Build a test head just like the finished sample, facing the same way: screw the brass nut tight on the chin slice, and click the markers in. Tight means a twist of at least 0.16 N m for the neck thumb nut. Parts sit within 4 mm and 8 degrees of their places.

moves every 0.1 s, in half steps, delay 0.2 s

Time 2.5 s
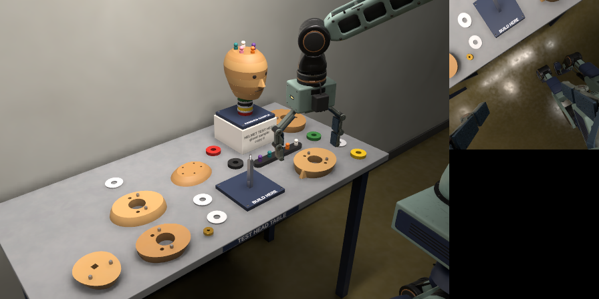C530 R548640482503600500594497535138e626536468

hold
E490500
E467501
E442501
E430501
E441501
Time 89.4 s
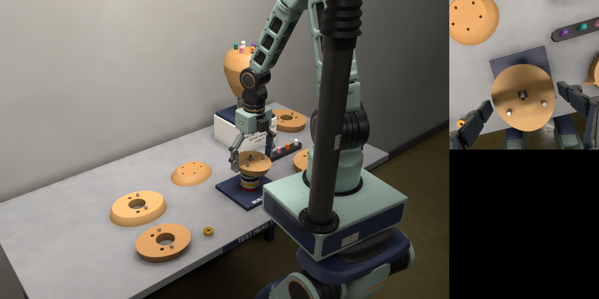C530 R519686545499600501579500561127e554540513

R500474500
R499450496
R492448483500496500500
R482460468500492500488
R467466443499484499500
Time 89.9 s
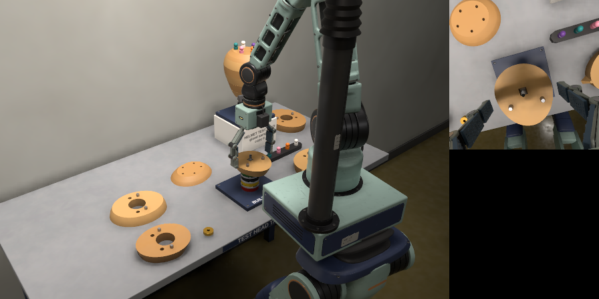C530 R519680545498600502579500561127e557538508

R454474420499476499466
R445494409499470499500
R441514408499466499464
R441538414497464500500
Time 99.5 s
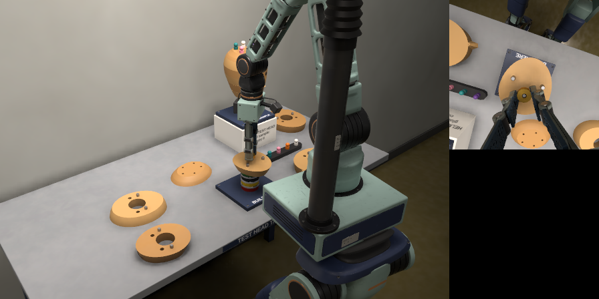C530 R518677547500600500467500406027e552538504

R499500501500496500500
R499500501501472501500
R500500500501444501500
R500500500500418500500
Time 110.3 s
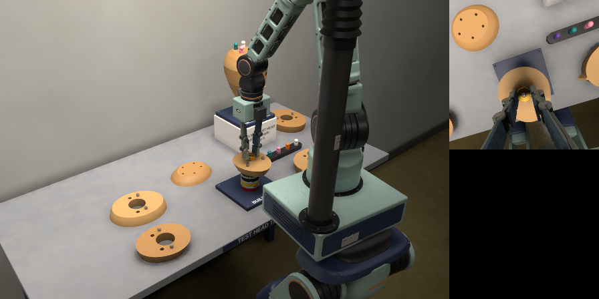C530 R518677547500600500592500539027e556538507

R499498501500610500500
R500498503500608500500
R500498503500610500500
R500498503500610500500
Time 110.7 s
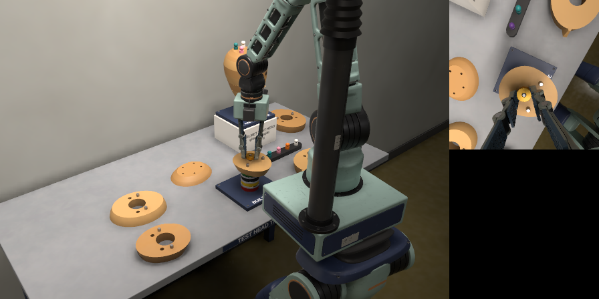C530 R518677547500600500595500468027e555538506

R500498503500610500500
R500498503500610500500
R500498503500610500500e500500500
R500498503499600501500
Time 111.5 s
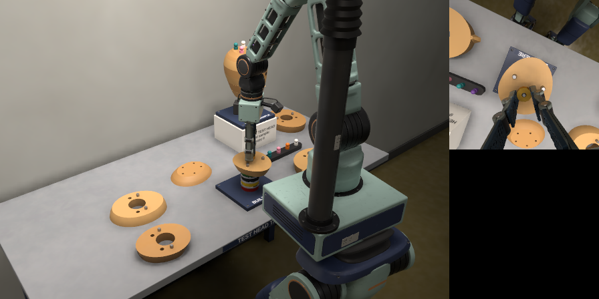C530 R518677547500600500472500404027e552538504

R499498501500500500500
hold
hold
R500498500500498500515
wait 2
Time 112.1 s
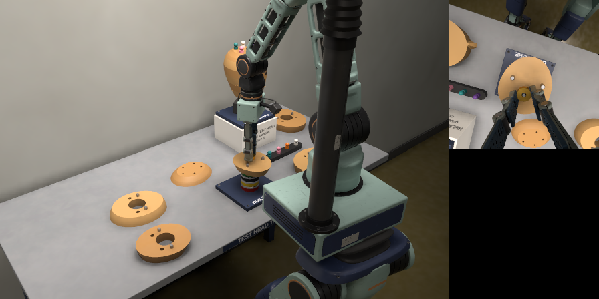C530 R518677547500600500466500406027e552538504

R501500499
hold
hold
R500500500500486500500
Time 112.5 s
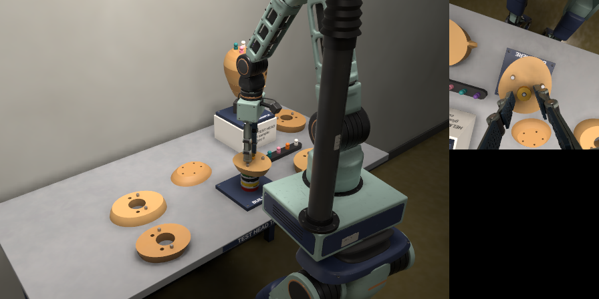C530 R518677547500600500467500406042e552538504

R500500500500458500500
R500500500500430500500
R501500499500406500500
R500500500500394500500
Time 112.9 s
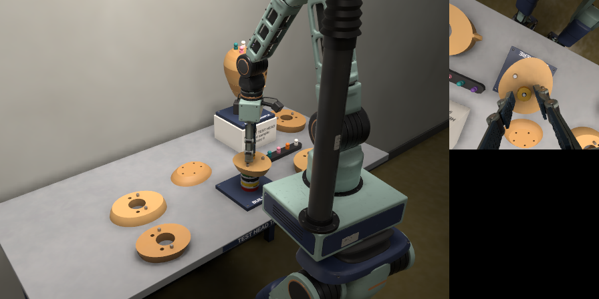C530 R518677547500600500488500401042e552538504

R500500500500390500500
R500500500500390500500
R500500500500390500500
R500500500500390500500
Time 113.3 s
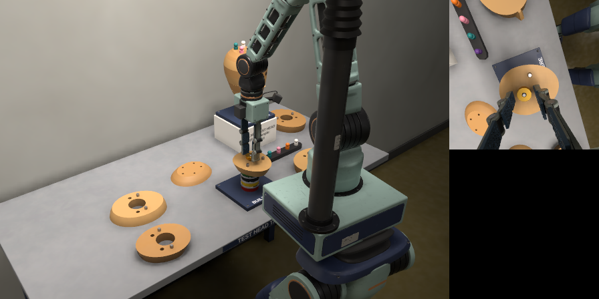C530 R518677547500600500562500422042e554538505

R500500500500392500500
R501500501500390500500
R501500501500390500500
R500500500500390500500
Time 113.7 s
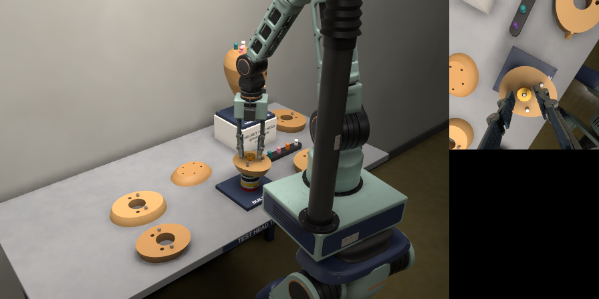C530 R518677547500600500600500505042e556538507

R500500500500390500500e515502511
R500500500500392500500
R500500500500390500500
R500500500500390500500
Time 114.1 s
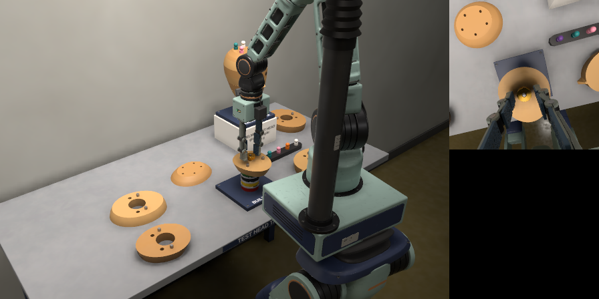C530 R518677547500600500572500570042e557538508

R500500500500390500500
R500500500500390500500
R501500499500388500500
R501500499500390500500e522504518
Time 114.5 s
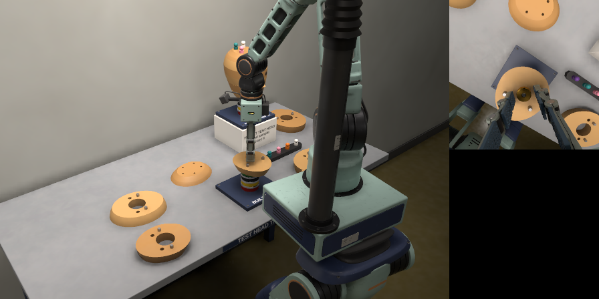C530 R518677547500600500486500599042e561539511

R500500500500390500500
R501500501500392500500
R500502500500392500500
R500500500500400500500
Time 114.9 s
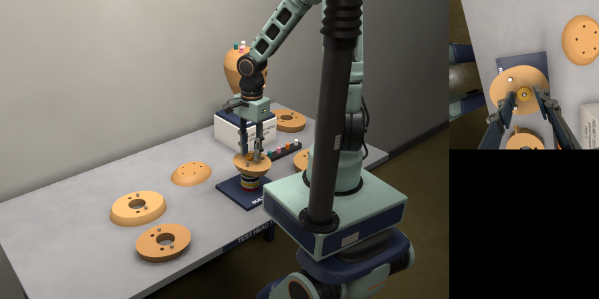C530 R518677547500600500423500564042e564540513

R500500500500418500500
R500500500500446500474
R499500501
R499500501500510500500
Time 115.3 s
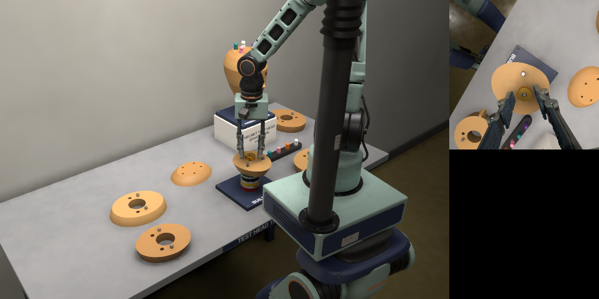C530 R518677547500600500400500501042e569541517

R500500500500538500500
R500500500500562500500
R500500500500582500500
R500500500500592500500
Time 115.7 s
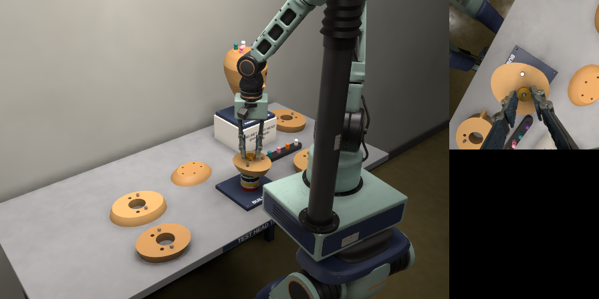C530 R518677547500600500401500515029e568541517

R499500501500596500500
R499500501500596500500
R499500501500596500500
R499500501500596500500
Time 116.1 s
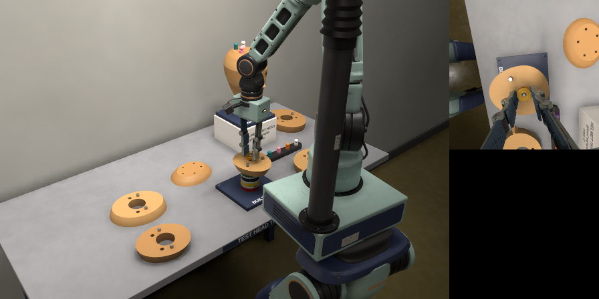C530 R518677547500600500434500575029e564540514

R499500501500596500500
R499500501500596500500
R499500501500596500500
R499500501500596500500
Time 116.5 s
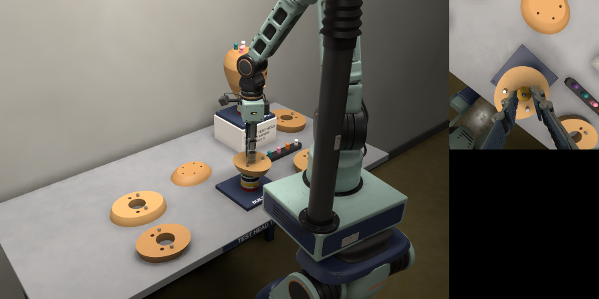C530 R518677547500600500501500600029e560539511

R499500501500596500500
R499500501500594500500
R499500501500594500500
R499498501500596500500
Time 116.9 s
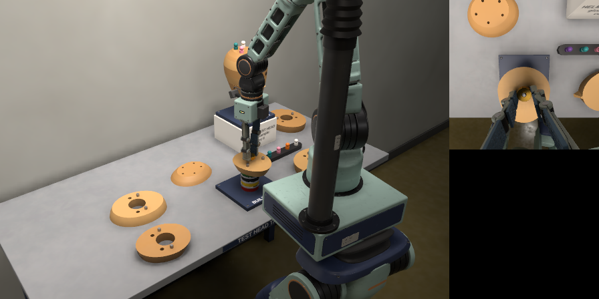C530 R518677547500600500573500568029e557538508

R499498501500596500500
R499498501500592500500
R499498501500582500500
R499498501500570500500
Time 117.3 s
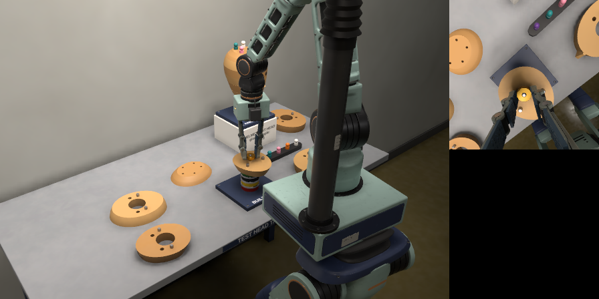C530 R518677547500600500600500503029e555538506

R499498501500558500500
R499498501500540500500
hold
hold
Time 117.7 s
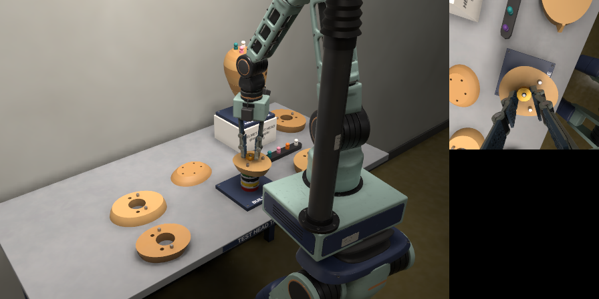C530 R518677547500600500592500462029e554538506

hold
R499498501500502500513
hold
hold
hold
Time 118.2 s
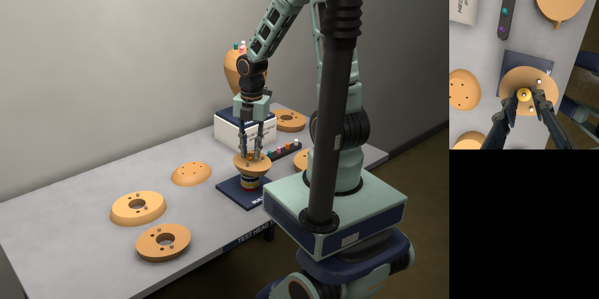C530 R518677547500600500591500460033e554538506

hold
hold
R497480497
R492462491500502500500
R473468470500508500500
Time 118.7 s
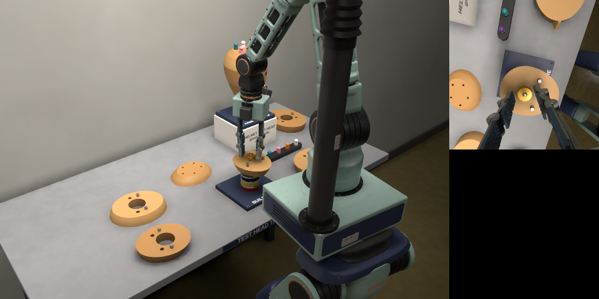C530 R518677547500600500591500459042e554538506

R452486447500514500521
R433504429500518500500
R423518418500522500539
R421534418497524500500
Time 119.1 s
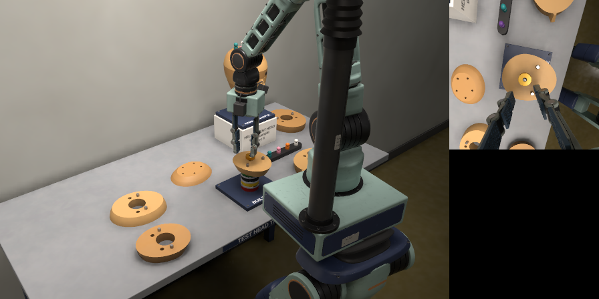C530 R512671541500600500589500454045e555536499

R421542418499524501535e446518533
R422546420499522501500e435522529
R423546418499522501526e424526517
R422548420499522501500
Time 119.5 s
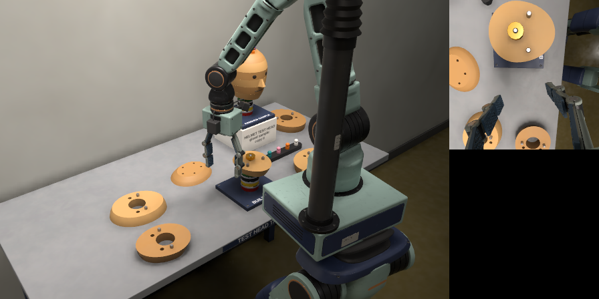C530 R495677523501600501580500440097e546539502

R422548420500524503529
R423546421500522503500
R422548420499522501500
R423548421499522501500
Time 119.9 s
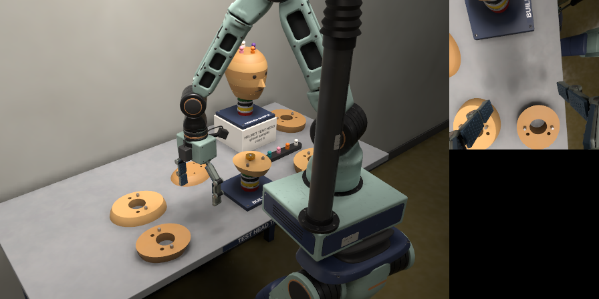C530 R478688505501600500568500427134e528545503

R427546426500522503500e427542440
R441536440500518503500e444534432
R457526455500512503500e463526442
R478512479
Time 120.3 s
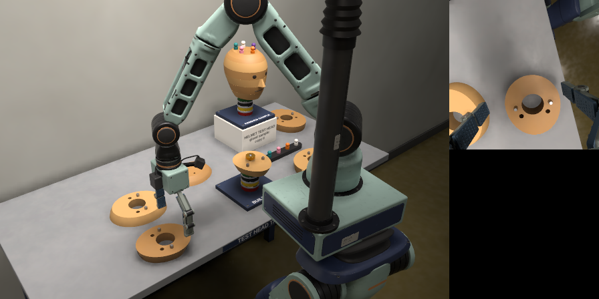C530 R461698488501600500555500416138e509555494

hold
hold
R500500500500500500500
hold
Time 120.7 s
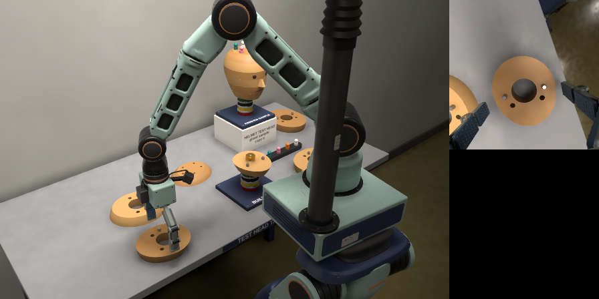C530 R455702482500600500550500414138e504559486

hold
R503516500e492508491
R504532499e484516485
R501536499e479520489
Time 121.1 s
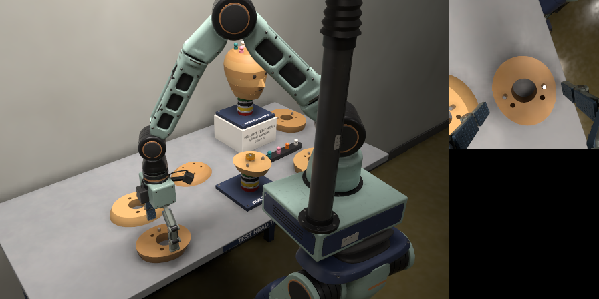C530 R455702482500600500550500414138e504559486

R500532500e480518496
R499518501e489512499
Re497504500
R500500500
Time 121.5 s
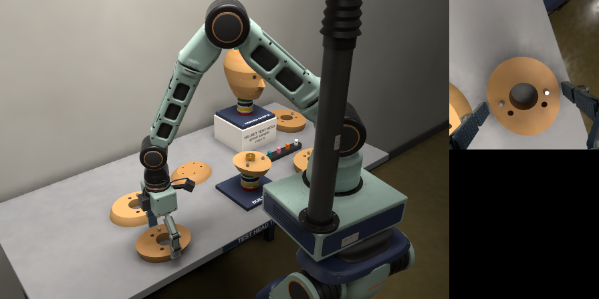C530 R456709482500600500550500414138e500563484

R501500499500498500477
hold
R500500500
hold
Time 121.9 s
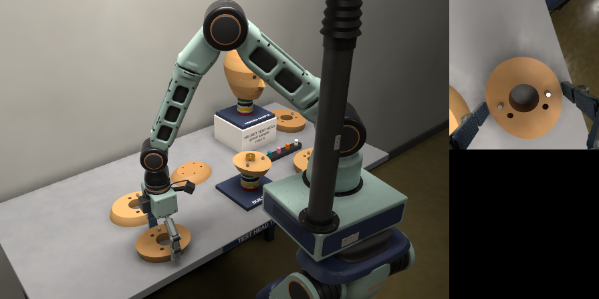C530 R456710482500600500551500414138e500563484

hold
hold
hold
hold
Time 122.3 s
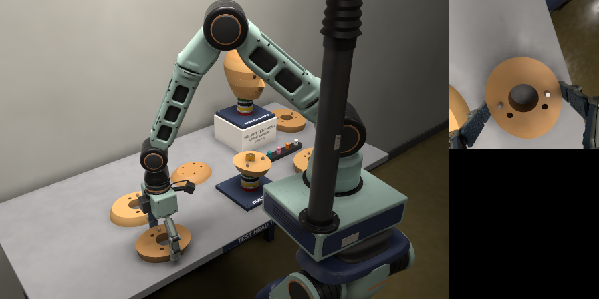C530 R456710482500600500551500414126e500563484

R504478504500498500500
R511456512500492500500
R525440531500476500500
R544436552500462500500
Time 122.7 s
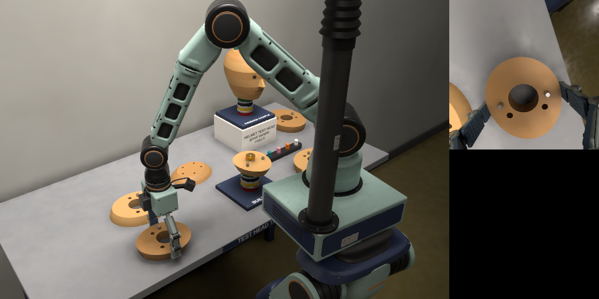C530 R456707483500600500552500415126e501562485

R556436565500452500500
R560442570499448499500
R562446571499446499500
R564446574501446499500
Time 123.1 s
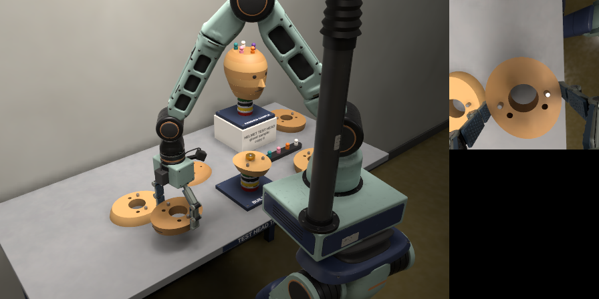C530 R466693494499600500576501435126e514551492

R564446574501444499500
R563448572500444497500
R563450575499444499500
R563454575500442500500
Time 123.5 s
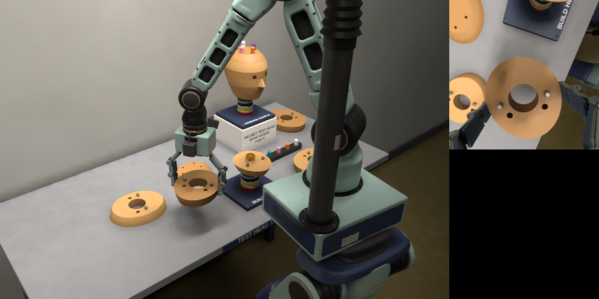C530 R480681510499600500596501472126e532543500

R568458578501438499500
R568464578501438499500
R567478580501436499500
R564494577501436499500
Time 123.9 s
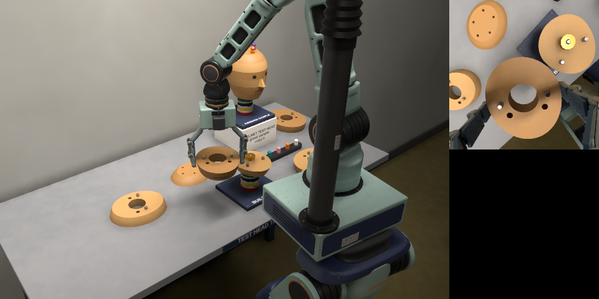C530 R495671527499600500598501517126e548538499

R552510563501446499500
R537520544501460499500
R519514524501478499500
hold
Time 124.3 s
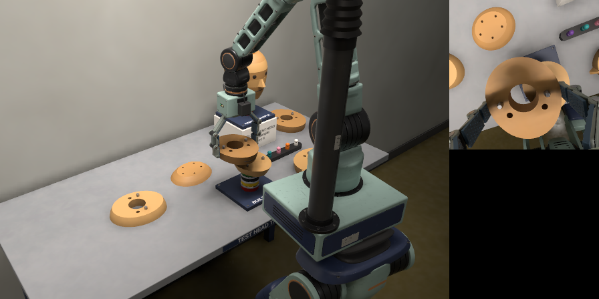C530 R508672543499600499581501559126e553538502

hold
R499500499
R503500500
R521504505
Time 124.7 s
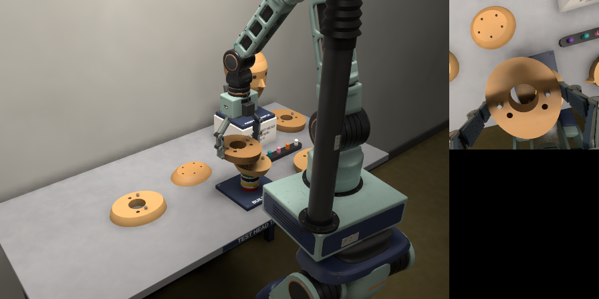C530 R509672544500600500579500562126e553538503

R539508510
R545512511503502500500
R539516508
R524518505
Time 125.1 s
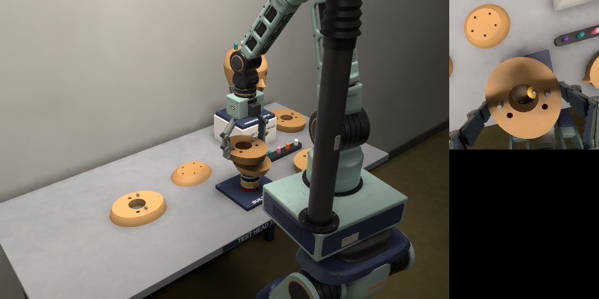C530 R515674545499600500579501562126e554538503

R508520503
R500520500
R499518499
R500510500
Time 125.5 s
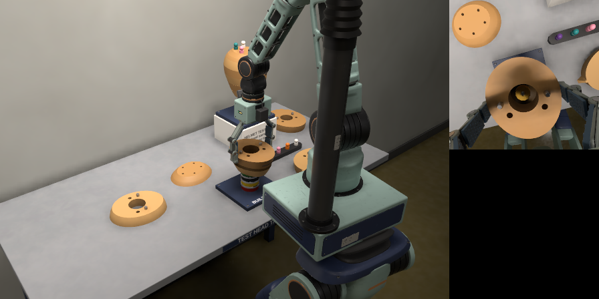C530 R519679546500600501579500561126e554538506

hold
hold
R500498500
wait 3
R500500500500500500512
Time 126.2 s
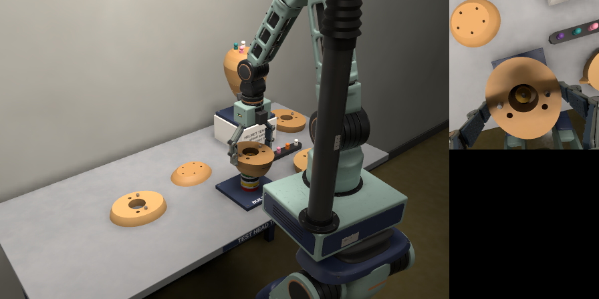C530 R519680546500600501579499561126e553539507

R500502500
hold
hold
hold
